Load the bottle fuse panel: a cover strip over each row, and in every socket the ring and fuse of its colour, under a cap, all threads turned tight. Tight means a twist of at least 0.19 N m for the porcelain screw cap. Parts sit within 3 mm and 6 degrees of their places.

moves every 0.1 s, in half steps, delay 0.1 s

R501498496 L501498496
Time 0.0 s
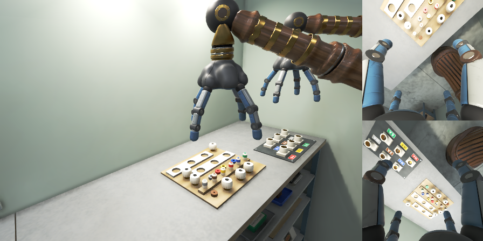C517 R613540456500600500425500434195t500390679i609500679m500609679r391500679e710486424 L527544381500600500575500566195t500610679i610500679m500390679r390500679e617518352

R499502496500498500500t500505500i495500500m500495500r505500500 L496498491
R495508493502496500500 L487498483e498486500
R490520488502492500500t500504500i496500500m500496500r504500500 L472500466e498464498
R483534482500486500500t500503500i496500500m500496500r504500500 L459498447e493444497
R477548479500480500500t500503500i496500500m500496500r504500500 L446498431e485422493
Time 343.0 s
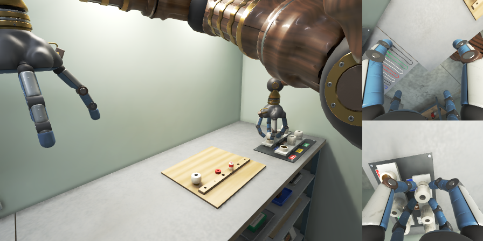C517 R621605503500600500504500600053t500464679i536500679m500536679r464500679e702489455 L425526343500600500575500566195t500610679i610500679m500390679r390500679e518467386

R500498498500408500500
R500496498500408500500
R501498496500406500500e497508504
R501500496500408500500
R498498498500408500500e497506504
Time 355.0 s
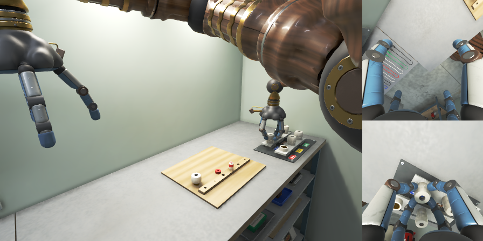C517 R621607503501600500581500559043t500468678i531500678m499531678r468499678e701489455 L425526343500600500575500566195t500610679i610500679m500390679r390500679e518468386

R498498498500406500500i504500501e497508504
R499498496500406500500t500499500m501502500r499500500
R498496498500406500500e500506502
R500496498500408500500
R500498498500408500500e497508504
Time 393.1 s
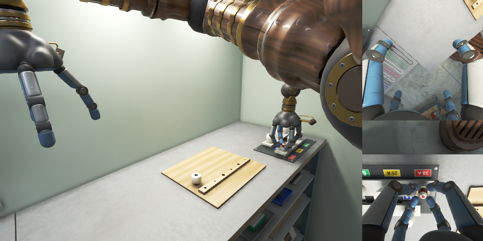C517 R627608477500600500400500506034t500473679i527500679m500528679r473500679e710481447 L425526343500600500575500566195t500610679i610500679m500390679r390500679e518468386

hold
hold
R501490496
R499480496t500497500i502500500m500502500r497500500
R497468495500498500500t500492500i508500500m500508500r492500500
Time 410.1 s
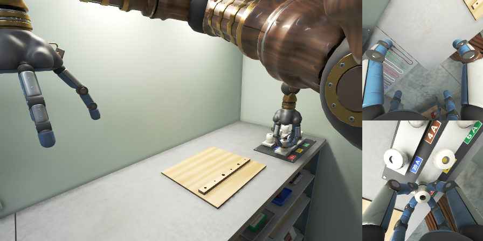C517 R627605477500600500545500411040t500471679i530501679m499530679r470499679e711480446 L425526343500600500575500566195t500610679i610500679m500390679r390500679e518468386

Rt500509495i486499493m501486493r514501493
Rt500512494i483499491m501482491r518501491
R500496498500522500500t500511495r517501492
R500496498500558500500e500502502
R500496498502584500500t500510496i484501492r516500492
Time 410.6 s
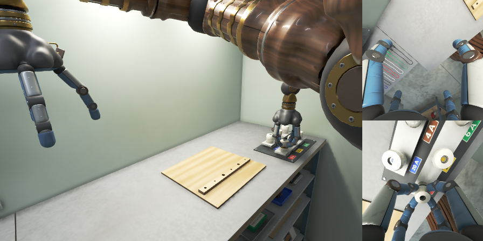C517 R627605477500600499525499403036t500472677i528500678m500528678r472500678e711481446 L425526343500600500575500566195t500610679i610500679m500390679r390500679e518468386

R501496496502594498500m499483492
R501496496500594498500r516499492e499510504
R500498498500594500500
R500498498500594500500e502510502
R500496498500592500500
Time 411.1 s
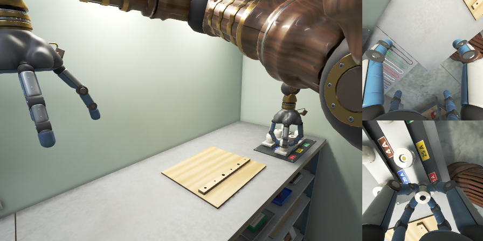C517 R627605477500600500440500420036t500472678i528500678m500528678r472500678e712483445 L425526343500600500575500566195t500610679i610500679m500390679r390500679e518468386

R500498498500592500500
R500498498502594500500e502512500
R500496498502594498500
R500496498500594500500e497512504
R500498498500594500500
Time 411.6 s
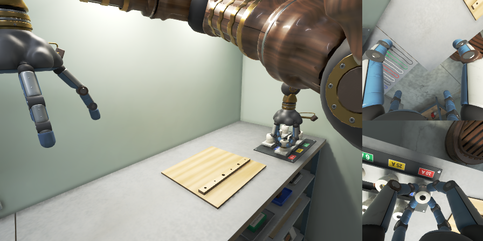C517 R627605477500600500400500497036t500472678i528500678m500528678r472500678e714486445 L425526343500600500575500566195t500610679i610500679m500390679r390500679e518468386

R500498498500592500500
R500496498500592500500t500510495i484501492m498483492r515499493e500514502
R500498498500594500500
R500498498502594500500e502514500
R500498498502592500500
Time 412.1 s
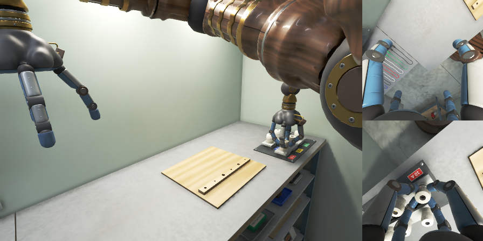C517 R627606476500600500435500576036t500472678i528500678m500528678r472500678e715490444 L425526343500600500575500566195t500610679i610500679m500390679r390500679e518468386

R500498498500592500500e500514502
R500498498500594500500
R500498498500594498500
R500498498500592500500e502518500
R500498498502592500500
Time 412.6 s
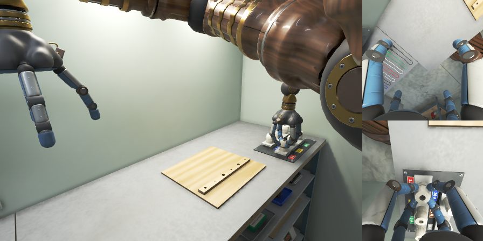C517 R627606477500600499519501598036t500472678i528500678m500528678r472499678e717494443 L425526343500600500575500566195t500610679i610500679m500390679r390500679e518468386

R501498496502594500500
R501498496500594500500t500511495i484502493m499484492r515499493e504518499
R500498498500592500500t500506498i492501497m499492497r508499497
R500498498500592498500t500499500i499500500m500499500r500499500e500520502
R501498496502580498500i501500500m500501500r499500500
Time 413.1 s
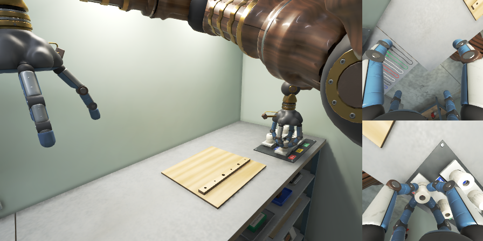C517 R627606477500600499588500547038t500471679i528500678m499528679r471499679e719499442 L425526343500600500575500566195t500610679i610500679m500390679r390500679e518468386

R501498496502514500500t500499500i502500500m500501500r499500500e498504502
R500498498500444500500t500498499i502500499m500502499r498500499
R500498498500412500500t500498499i502500499m500503499r498500499e488480510
R499498496500406500500t500495500i505500500m500506500r495501500
R499498496500406500500
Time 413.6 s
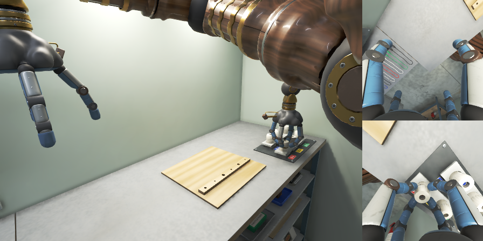C517 R627606476500600500562500578046t500467678i532500678m499532678r468499678e718497442 L425526343500600500575500566195t500610679i610500679m500390679r390500679e518468386

R500498498500406500500i504500501r496501501e490484508
R500498498500406500500
R498498498500408500500m501501500e490484508
R498498498500408500500
R500496498500406500500e491484506
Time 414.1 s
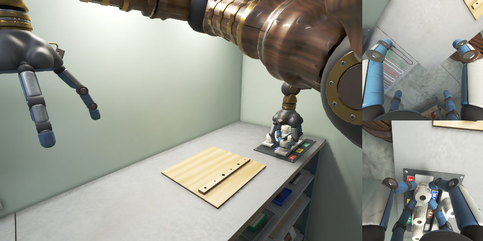C517 R627606477500600500477500597052t500464679i536500679m500536679r464500679e716492443 L425526343500600500575500566195t500610679i610500679m500390679r390500679e518468386

R501496496500406500500
R501498496500408500500
R500498498500408500500e488488508
R500498498500408500500
R498498498500408498500e488488510
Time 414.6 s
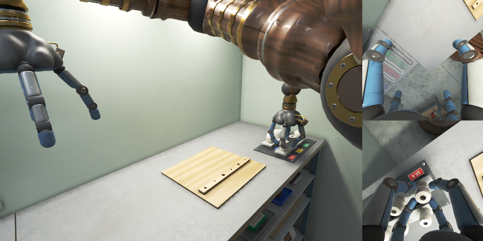C517 R627606477500600500410500543053t500464679i536500679m500536679r464500679e715488444 L425526343500600500575500566195t500610679i610500679m500390679r390500679e518468386

R498498498500406500500
R498498498500406500500e488488508
R501498496500408500500
R501496496500408500500
R501498496500408500500e491490506
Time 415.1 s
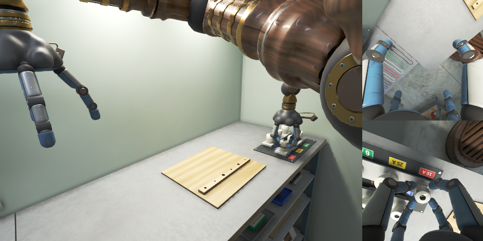C517 R627606476500600500410500456053t500464679i536500679m500536679r464500679e713485445 L425526343500600500575500566195t500610679i610500679m500390679r390500679e518468386

R500498498500408500500
R500498498500406500500
R500498498500406500500e491494506
R500496498500408500500
R500496498500408500500e486490508
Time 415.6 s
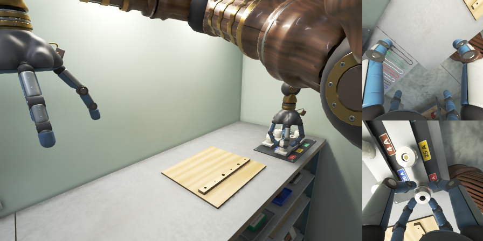C517 R627606477500600499478500403053t500464679i536500679m500536679r464500679e712482446 L425526343500600500575500566195t500610679i610500679m500390679r390500679e518468386

R499498496500406500500
R499498496500406500500e491494506
R500498498500408500500t500505500i495500500m500495500r505500500
R500498498500408500500t500511500i490500500m500490500r510500500e493494505
R500498498500414500500t500503499i495500499m500496499r505500499
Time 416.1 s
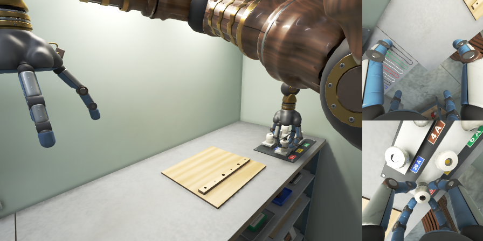C517 R627606477501600500562499422044t500469679i532500679m500532679r468500679e710480446 L425526343500600500575500566195t500610679i610500679m500390679r390500679e518468386

R500496498500448500500t500501500i499500500m500499500r501500500
R501498496500482502500i499500500m499500500r500501500
Rt500506499i493500498m500493498r508501498
Rt500510496i486500494m500486494r515501494
R498498498500508500500t500513494i482500491m500483492r519500491
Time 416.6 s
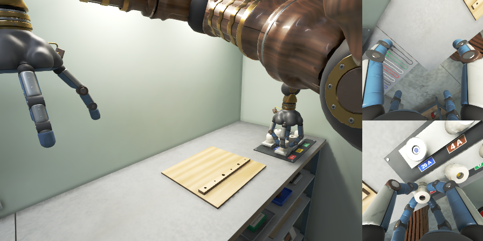C517 R627606476500600499579500439038t500471679i528500679m500528678r471500679e710480446 L425526343500600500575500566195t500610679i610500679m500390679r390500679e518468386

R500498498500540498500t500510495i486500493m500487494r515500493e497502506
R500496498502576498500t500508497i489500495m499490496r512499495
R500496498502592500500t500508496i488500494m499489495r512499494e500506502
R500496498500594500500t500509496i486500493m499487494r514499493
R500498498500592500500t500511495i484500492m499485493r516499492
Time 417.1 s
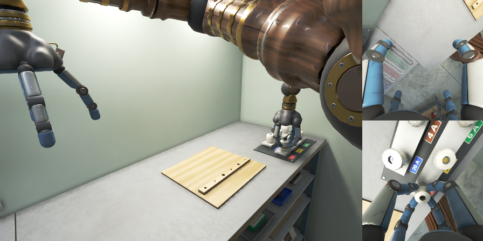C517 R627606476500600499525499403037t500472678i528500678m500528678r472501679e711481446 L425526343500600500575500566195t500610679i610500679m500390679r390500679e518468386

R500498498502592500500i483500492m499484493r517498492e500510502
R500496498502594498500m499484492
R500496498500594498500
R500498498500594500500e504512501
R500498498500592500500
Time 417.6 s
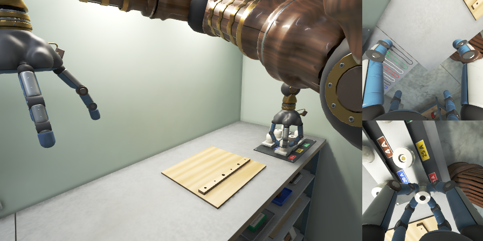C517 R627606476500600500440500420036t500472678i528500678m500528678r472500678e712484445 L425526343500600500575500566195t500610679i610500679m500390679r390500679e518468386

R500496498500592500500e500510502
R500498498500594500500
R500498498500594498500
R500498498500594498500e499512504
R500498498502592500500
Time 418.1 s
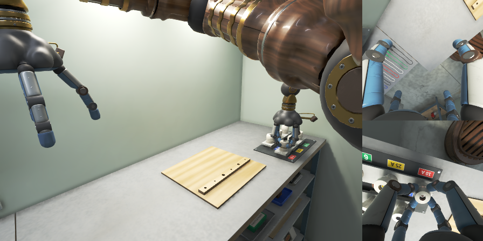C517 R627606476501600499400501497036t500472678i528500678m501528678r472500678e713487445 L425526343500600500575500566195t500610679i610500679m500390679r390500679e518468386

R500498498502592500500e502512500
R500498498500594500500
R500498498500594500500
R500498498500592500500e504516501
R500498498500592500500i483501492m498485493r516497492
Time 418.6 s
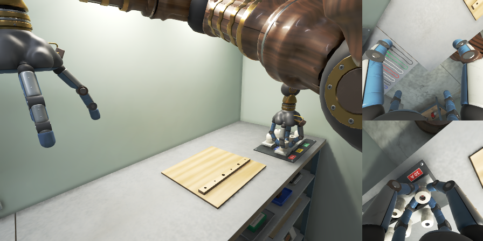C517 R627606477500600500435500576036t500472678i528500678m501528678r472500678e715491444 L425526343500600500575500566195t500610679i610500679m500390679r390500679e518468386

R500498498500594498500e502514502
R501498496502594498500
R501498496502594500500e502518498
R500498498500594500500
R500498498500592500500e500518502
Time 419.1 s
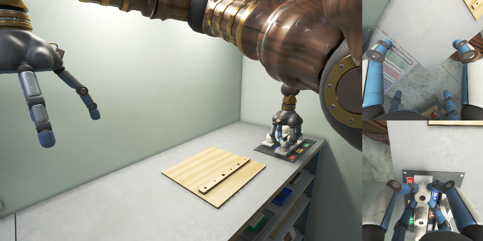C517 R627607477500600500519500598036t500472678i528500678m500528678r472500678e717495443 L425526343500600500575500566195t500610679i610500679m500390679r390500679e518468386

R501498496502592500500
R501498496502594500500
R501498496500594500500t500506497i491501496m499492496r508499496e500522500
R500498498500592500500t500499500i499500500m500499500r500500501
R500498498500580500500i501500500m500501500r499500500
